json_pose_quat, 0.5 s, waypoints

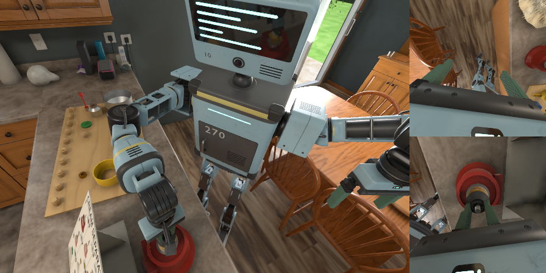R 502 -7 183, 0 1 -100, 90 -43 0, 29. L 271 403 388, 0 0 -100, 49 -87 0, 110. Base. Camera 652 164 797, -66 -30 -69, -47 88 6
{"right": {"position": [0.502, -0.007, 0.183], "rotation": [0.001, -0.846, -0.533, -0.003], "gripper": 0.029}, "left": {"position": [0.271, 0.403, 0.388], "rotation": [0.001, -0.968, -0.251, -0.002], "gripper": 0.110}, "base": [0.000, 0.000, 0.000]}

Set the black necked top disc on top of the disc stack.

{"right": {"position": [0.502, -0.007, 0.175], "rotation": [0.001, -0.846, -0.533, -0.004], "gripper": 0.025}}
